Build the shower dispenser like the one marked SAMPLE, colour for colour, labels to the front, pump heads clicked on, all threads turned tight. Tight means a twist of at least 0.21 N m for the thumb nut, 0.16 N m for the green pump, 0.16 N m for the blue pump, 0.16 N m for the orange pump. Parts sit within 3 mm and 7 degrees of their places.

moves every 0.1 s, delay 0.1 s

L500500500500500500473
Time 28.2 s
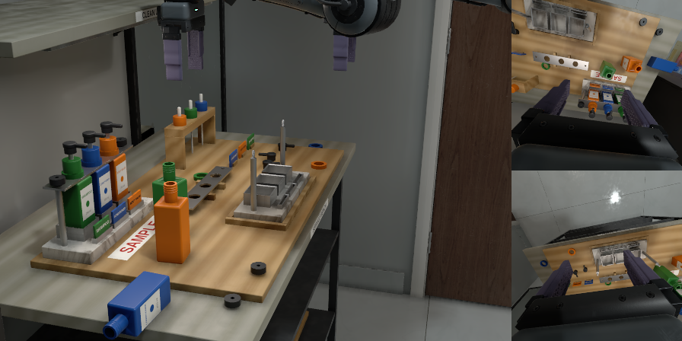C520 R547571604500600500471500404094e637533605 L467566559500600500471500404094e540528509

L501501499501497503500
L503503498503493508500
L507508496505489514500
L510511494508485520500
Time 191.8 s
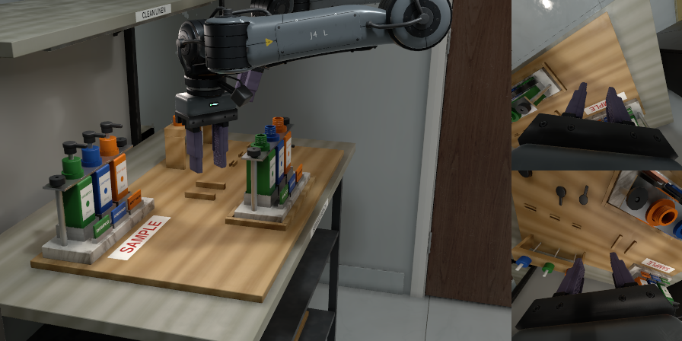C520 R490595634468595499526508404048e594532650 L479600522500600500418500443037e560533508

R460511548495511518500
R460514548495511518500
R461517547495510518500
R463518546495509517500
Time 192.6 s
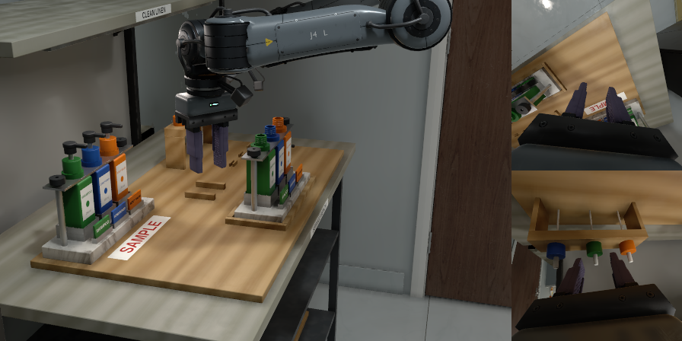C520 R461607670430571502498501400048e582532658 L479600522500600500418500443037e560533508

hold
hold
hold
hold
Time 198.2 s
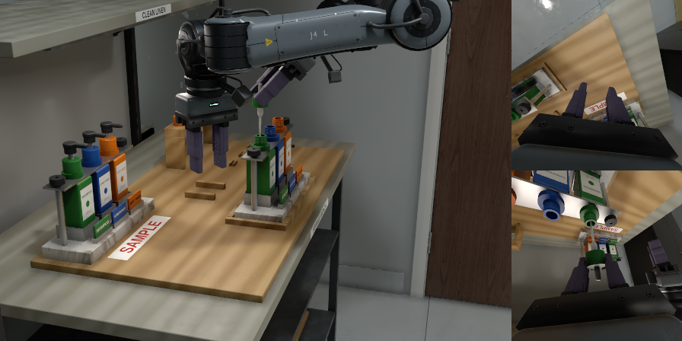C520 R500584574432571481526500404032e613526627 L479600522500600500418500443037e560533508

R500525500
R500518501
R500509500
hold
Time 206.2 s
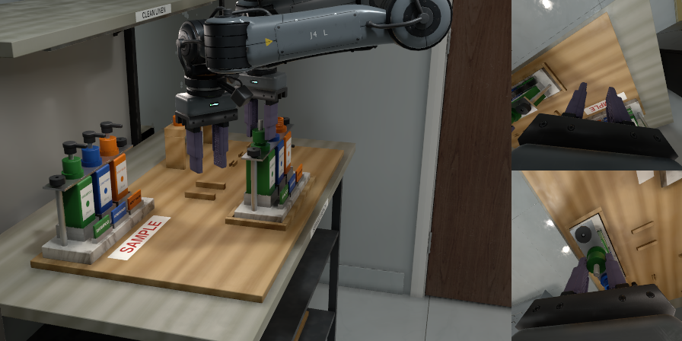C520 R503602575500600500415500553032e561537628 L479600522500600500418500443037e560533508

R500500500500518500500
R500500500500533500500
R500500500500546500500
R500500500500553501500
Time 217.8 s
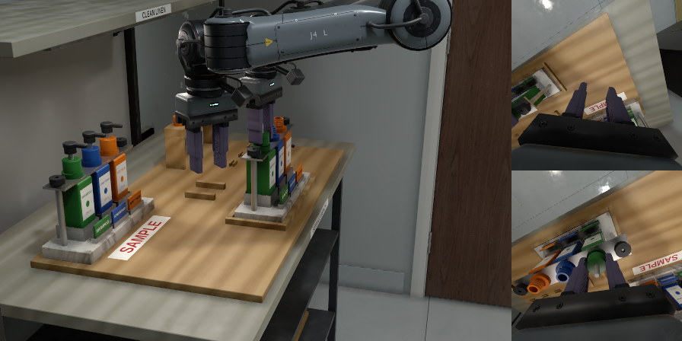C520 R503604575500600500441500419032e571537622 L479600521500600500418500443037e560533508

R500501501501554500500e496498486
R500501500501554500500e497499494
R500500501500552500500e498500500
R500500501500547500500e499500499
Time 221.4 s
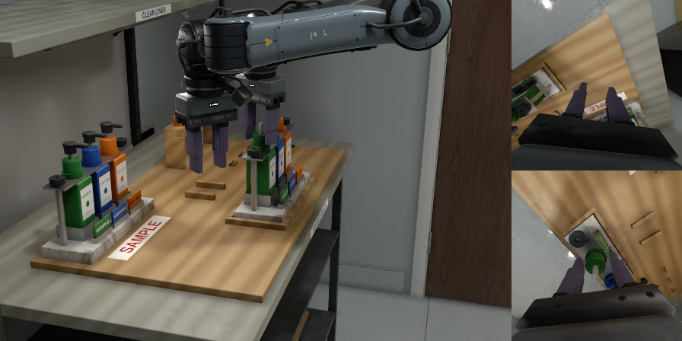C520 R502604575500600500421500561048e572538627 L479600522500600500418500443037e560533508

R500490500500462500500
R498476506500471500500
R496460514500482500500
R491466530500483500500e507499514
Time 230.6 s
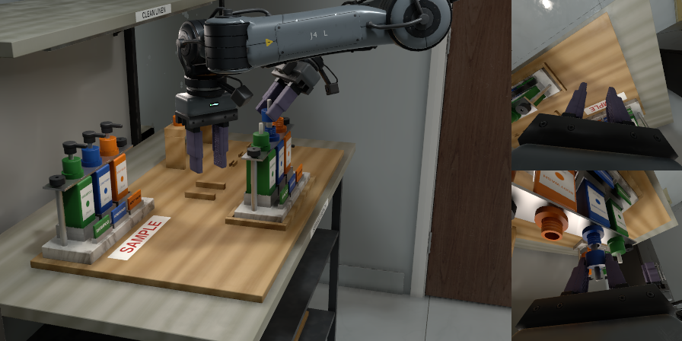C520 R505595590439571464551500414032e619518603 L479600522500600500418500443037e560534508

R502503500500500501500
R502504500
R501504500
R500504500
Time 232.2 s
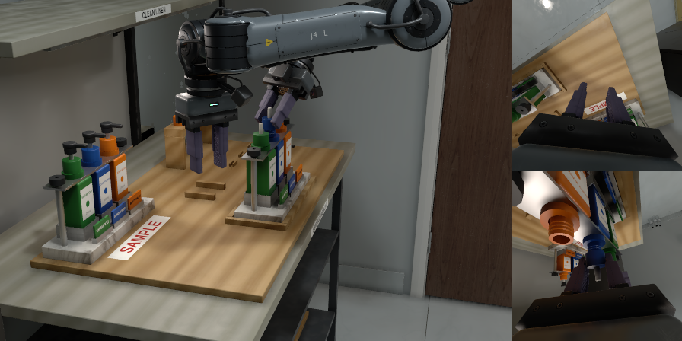C520 R506599589457570443580501440032e609528622 L479600522500600500418500443037e560534508

R501503500
R501504500
R500505499
R500504500
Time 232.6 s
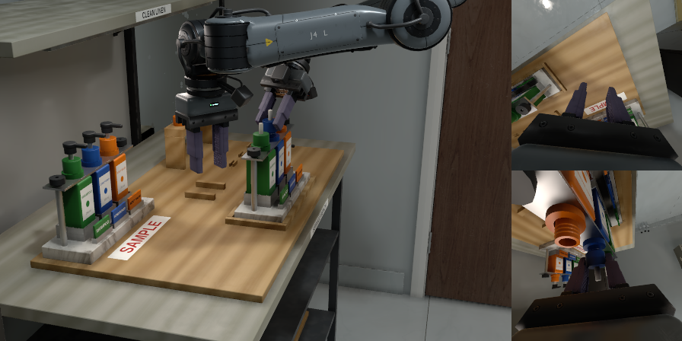C520 R506600589462570440585501447032e605530626 L480600521500600500418500443037e560534508

hold
R500501500500500500500
hold
hold
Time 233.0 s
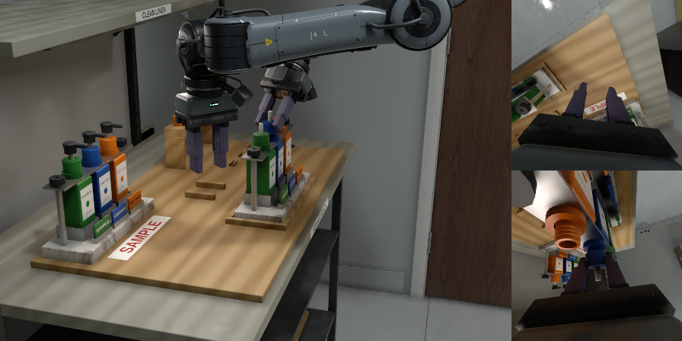C520 R506601589462570440585501448032e605531626 L479600522500600500418500443037e560534508

R501501500500500500512
hold
hold
hold
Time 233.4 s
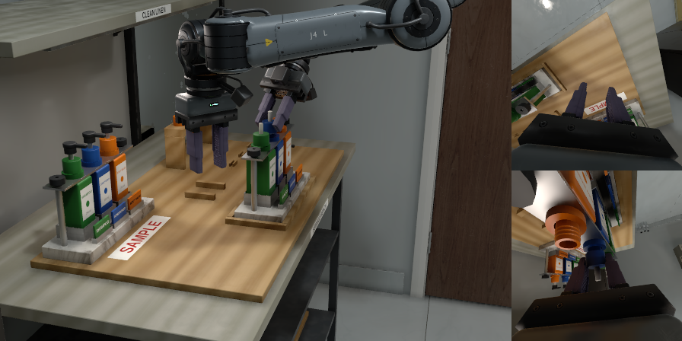C520 R506601589462570440585501448032e605531626 L479600522500600500418500443037e560534508

hold
hold
R500500500503497498500
R501500500508492495500
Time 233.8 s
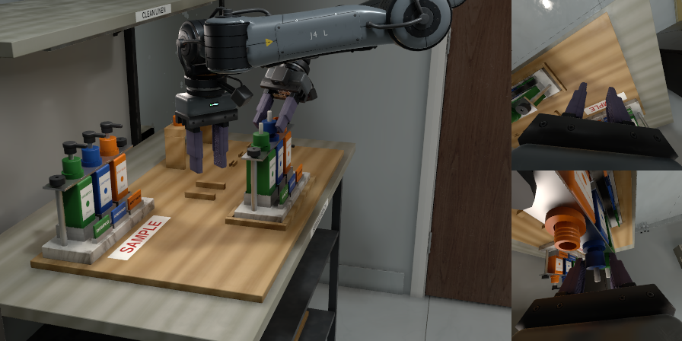C520 R507601589463571440585501448044e605531626 L479600522500600500418500443037e560534508

R500500501513486493500
R502501502518481492500
R502501502522479492500e466510507
R502501502524479494500
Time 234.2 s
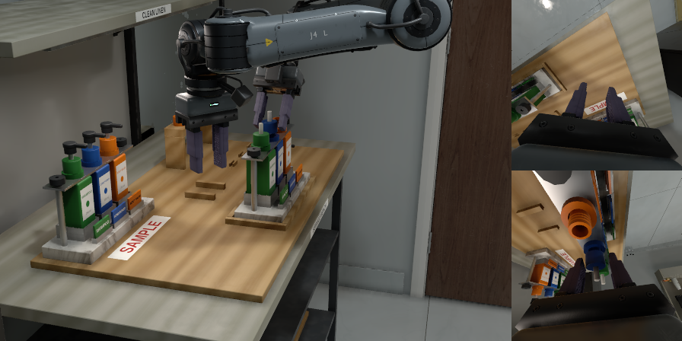C520 R507601589484586452595500469044e596534631 L479600522500600500418500443037e560534508

R501501503524478496500
R501501504524478497500
R500501503523477499500
R500501502520474502500
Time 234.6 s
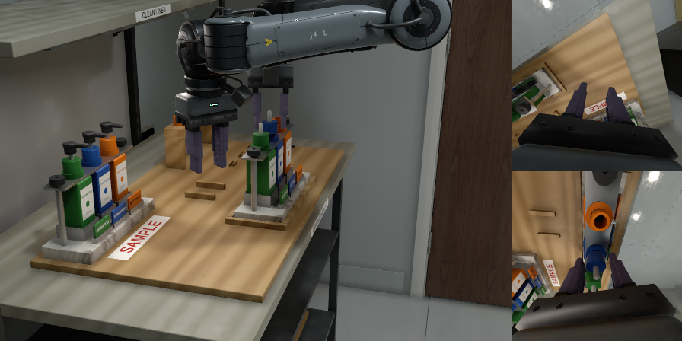C520 R508602591500599483600501502044e582537631 L479600522500600500418500443037e560533508

R500501502514466503500e485501508
R500500502506457501500e496500501
R501500499501451500500e499500498
R500500499500449500500e500500500
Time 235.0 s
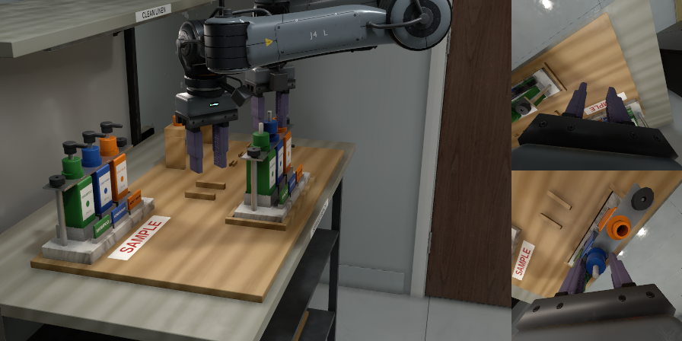C520 R508602591500600500583500556044e575537634 L480600521500600500418500443037e560533508

R500500500500449500500e501500500
R501500499499449500500e500500499
R500500500499448500500e500500500
R499500501500449500500e500500500
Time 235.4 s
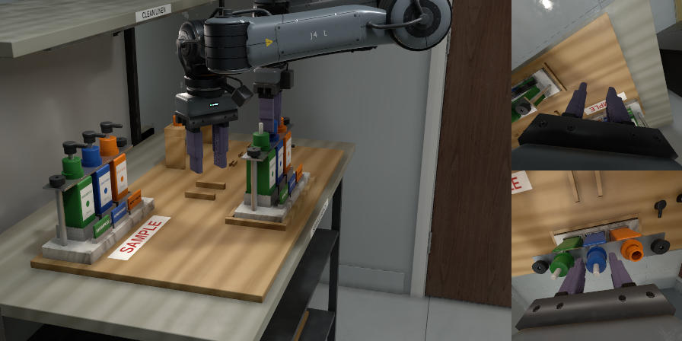C520 R508602591500600500510500600044e575538634 L479600522500600500418500443037e560534508

R500500500500449500500e500499500
R500500500500449500500e501500500
R500500500500453500500e500500500
R500500500500462500500e499500500
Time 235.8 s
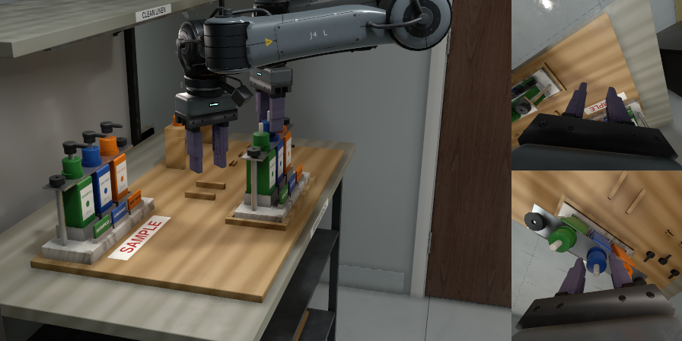C520 R508602591500600500446500584044e575537633 L479600522500600500418500443037e560533508

R500500500500474500500
hold
R500500500500498500500
hold
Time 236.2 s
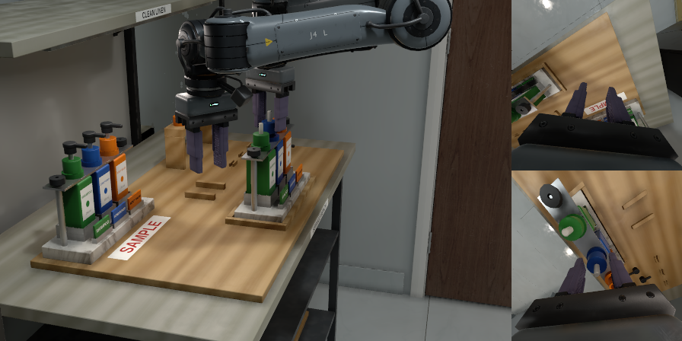C520 R508602591500600500423500563044e574537634 L479600522500600500418500443037e560533508

R500500500500500500500
R500500500500500500482
hold
hold
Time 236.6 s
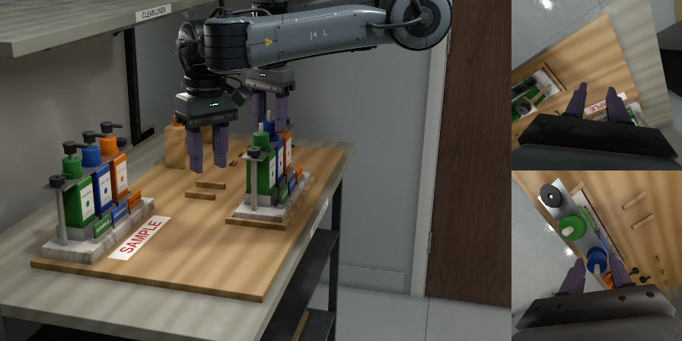C520 R508602591500600500423500563044e574537634 L479600522500600500418500443037e560533508

hold
hold
hold
R500500500500508500500
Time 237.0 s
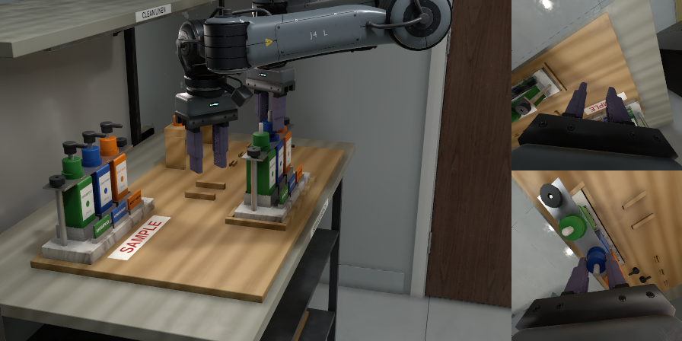C520 R508602591500600500423500563032e574537634 L479600522500600500418500443037e560533508

R500500500500521500492
R500500500500536500500
R499500500500548501500
R500500500500554501500
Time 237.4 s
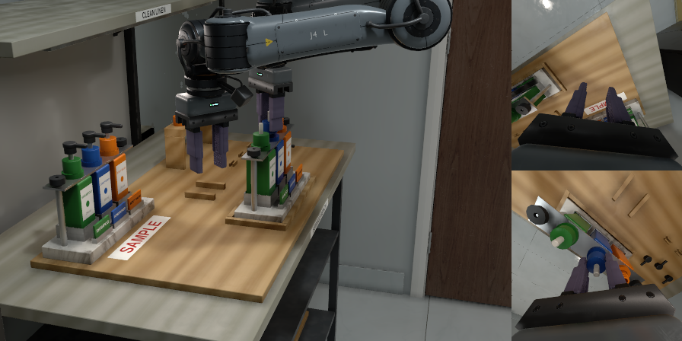C520 R508602591501600500454500589032e577537633 L479600522500600500418500443037e560533508

R500500500500556500500
R499500500501556500500
R500500500501556500500
R500500501500557500500
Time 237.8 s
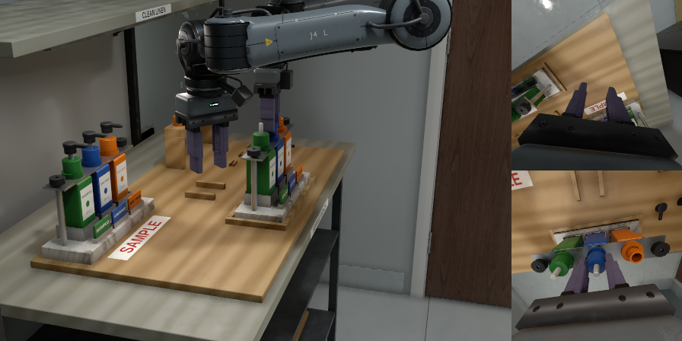C520 R508602591501600500536500593032e582537635 L479600521500600500418500443037e560533508

R500500501501556500500
R500500500501556500500
R500500500501556500500
R501500501500557500500
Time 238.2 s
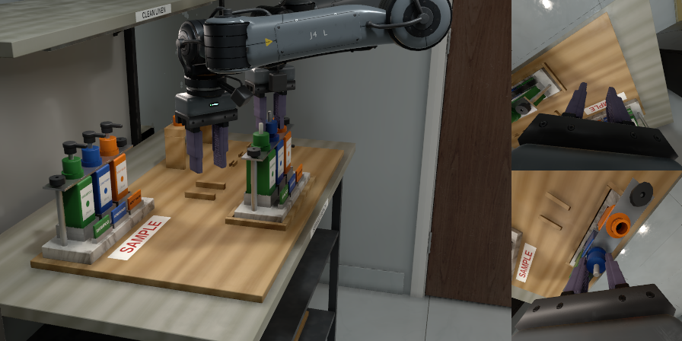C520 R507602591500600500594500533032e584536637 L479600522500600500418500443037e560533508

R500500501500556500500
R500500501500556499500
R500500500500557499500
R501500500500556500500
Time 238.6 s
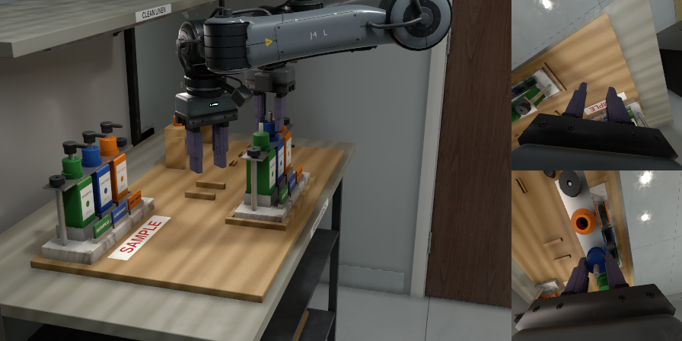C520 R507602591500600500587500450032e585536637 L479600521500600500418500443037e560533508

R501500500500556500500
R501500500500556499500
R500500500500556499500e492502491
R501500500500556499500
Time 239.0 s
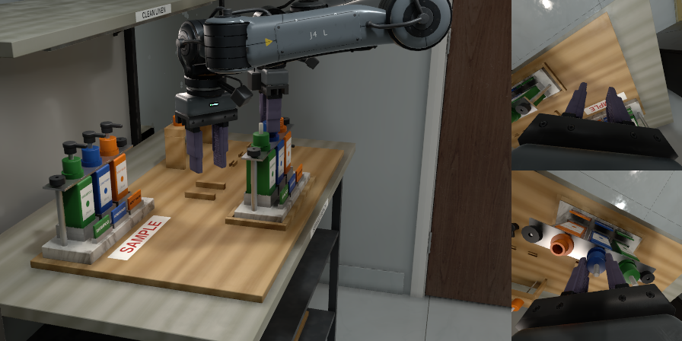C520 R507603591499600500519500402032e584536637 L479600522500600500418500443037e560533508

R501500500500557500500
R500500500500556500500
R500500500500556500500
R500500500500556500500
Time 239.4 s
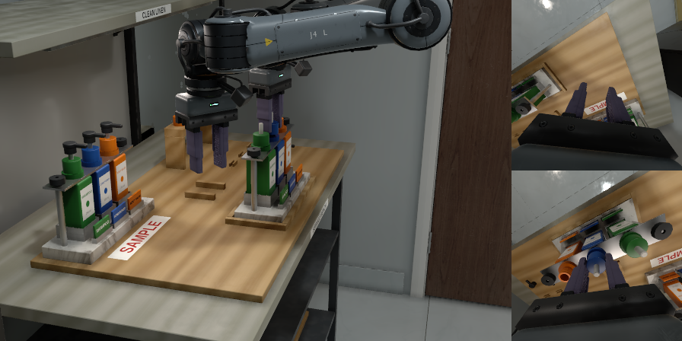C520 R508603591500600500438500422032e580537633 L479600522500600500418500443037e560533508

R500500500500556500500e493501489
R500500499500556500500e496501496
R500500500500556500500e499501499
R500500500500556500500e501500500
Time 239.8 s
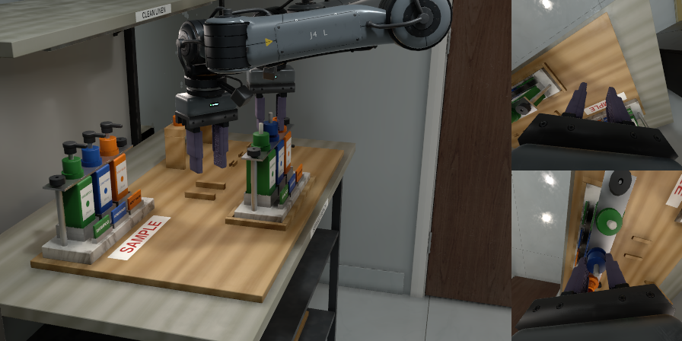C520 R508603591500600500400500495032e578537629 L479600522500600500418500443037e560533508

R500500500500557500500e501500500
R500500500500557500500e500500499
R500500500500557500500e500501499
R500500500500551500500e500500501
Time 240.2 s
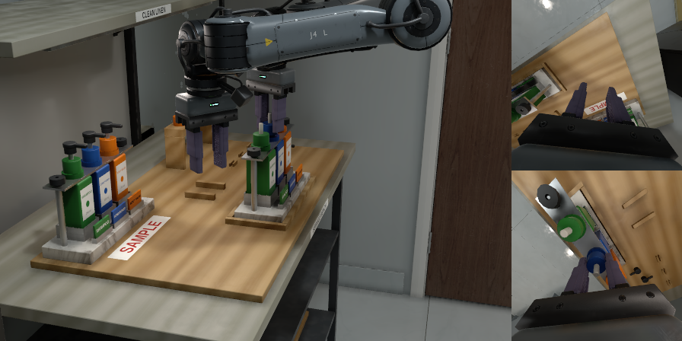C520 R508603591500600500431500573032e578537628 L479600522500600500418500443037e560533508

R500500500500542500500e499500500
R500500500500529500500
R500500500500513500500
hold
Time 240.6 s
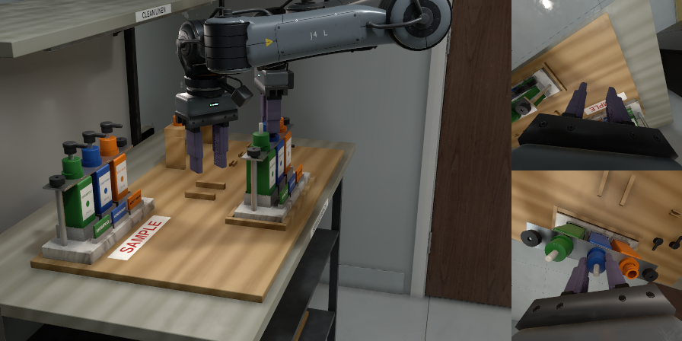C520 R508603591500600500479500598032e578537627 L479600522500600500418500443037e560533508

hold
R500500500500500500512
hold
hold
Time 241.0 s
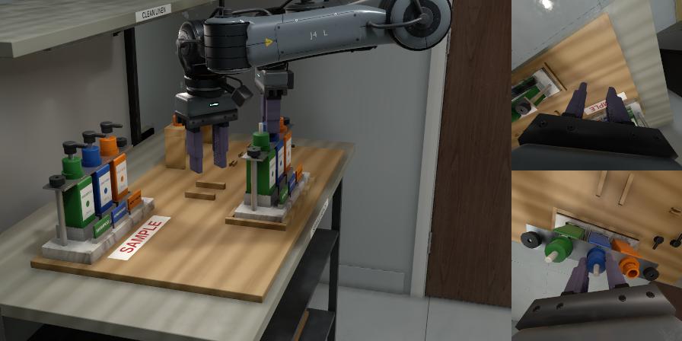C520 R508603591500600500480500598032e578537627 L479600522500600500418500443037e560533508

hold
hold
hold
R500500500500493500500
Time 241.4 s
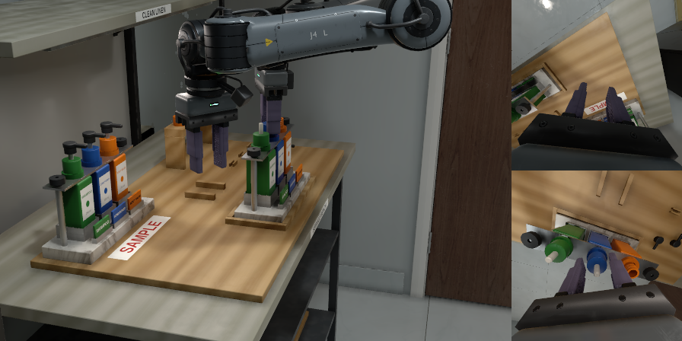C520 R508603591500600500480500598044e578537627 L479600522500600500418500443037e560533508

R500500500500479500500
R500500501500464500500
R499500500500453500500
R500500500500447500500
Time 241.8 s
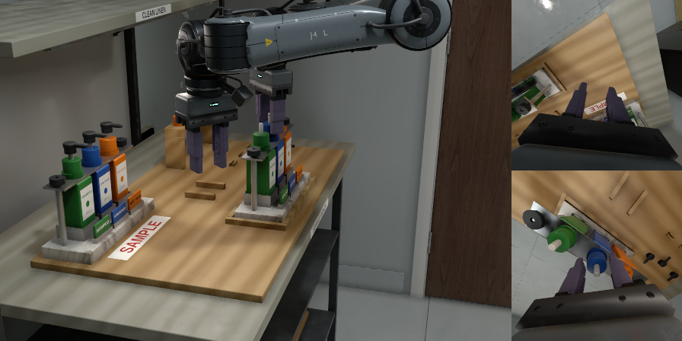C520 R508603591500600500443500582044e579537629 L479600522500600500418500443037e560533508

R500500500500445500500
R500500500500445500500
R500499500499445500500
R501500500499445500500
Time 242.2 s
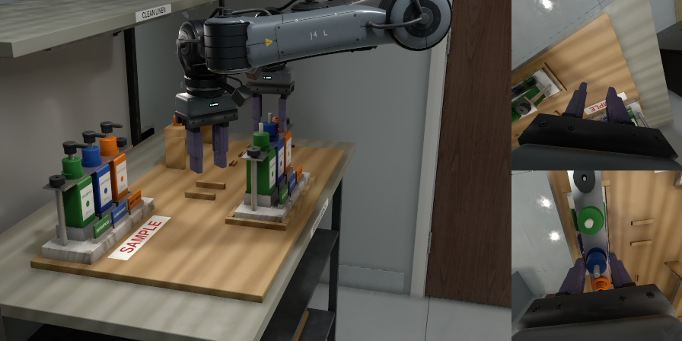C520 R507603591500600501401500513044e581537635 L479600522500600500418500443037e560533508

R501500500500445500500
R499500500500445500500
R499500500500445500500
R500500499500445500500
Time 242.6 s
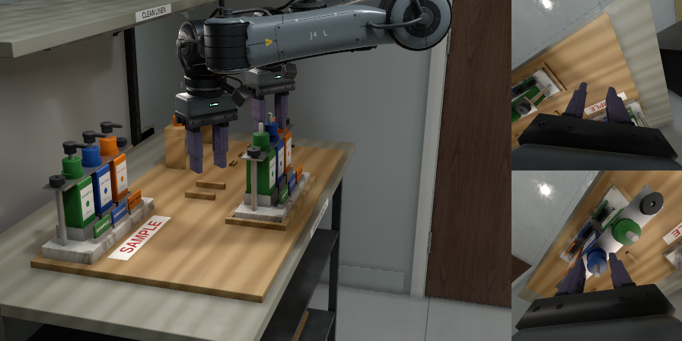C520 R507603591500600500425500434044e584536637 L479600522500600500418500443037e560533508

R500500500500445500500
R500500500500445500500
R501500499500445499500
R500500500500445499500
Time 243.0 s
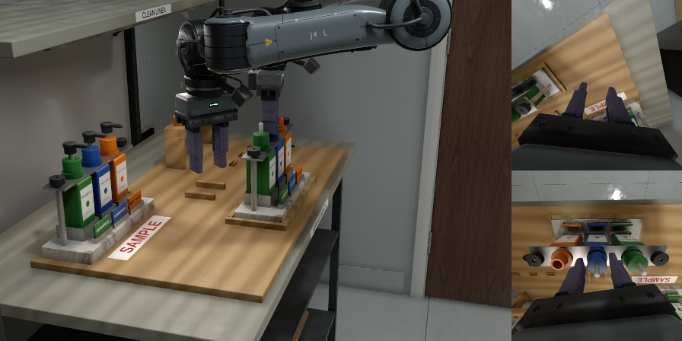C520 R508603591499600501499501400044e584536638 L479600522500600500418500443037e560533508

R500500500499445500500
R500500500499445500500
R500500500500445500500
R499500500500445500500e487502497
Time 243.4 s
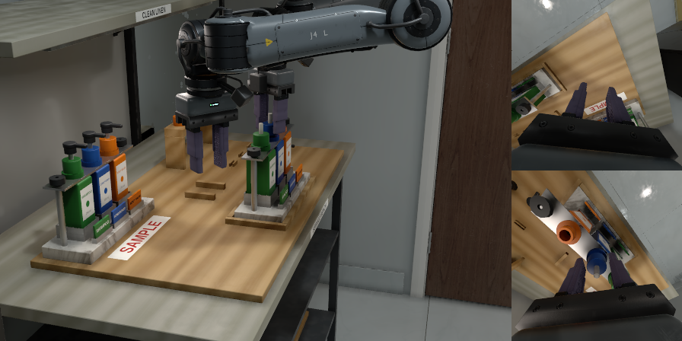C520 R508603591500600500581500441044e583536637 L479600522500600500418500443037e560533508

R500500500500445500500
R500500500500444500500
R500500499500445499500
R500500500501445500500
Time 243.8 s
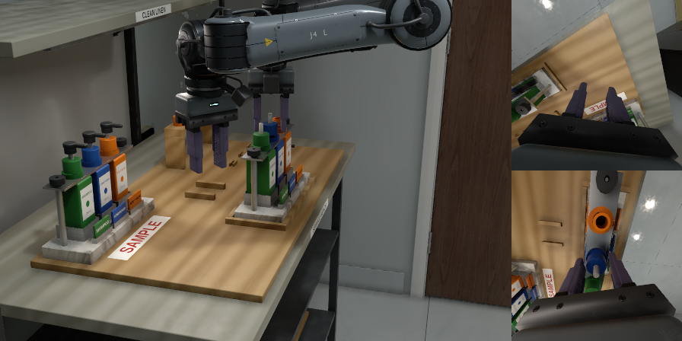C520 R508603591500600500599500511044e578537637 L480600522500600500418500443037e560533508

R500500499500445500500e488501499
R500500501500445499500e496501497
R500500499500445500500e500500497
R500500500500445500500e501500499
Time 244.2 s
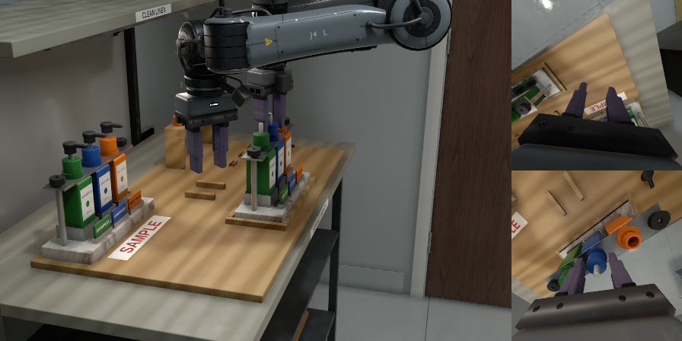C520 R508603591500600500558500581044e573537636 L479600522500600500418500443037e560533508

R500500501500445500500e501500499
R500500500500445500500e501500500
R500500500500444500500e500500500
R500500500500449500500e500500500
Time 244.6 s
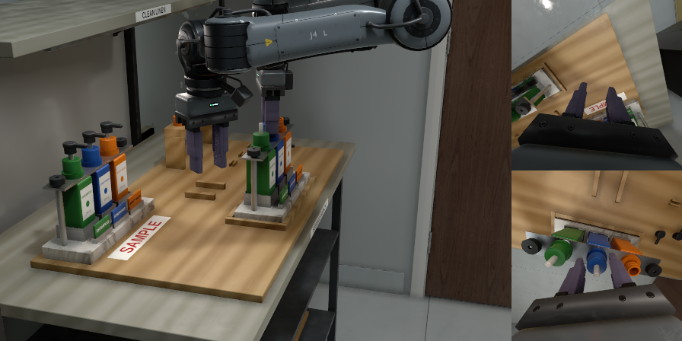C520 R508603591500600500468500595044e574537635 L479600522500600500418500443037e560533508

R500500500500458500500e500500501
R500500500500472500500
R500500500500488500500
hold
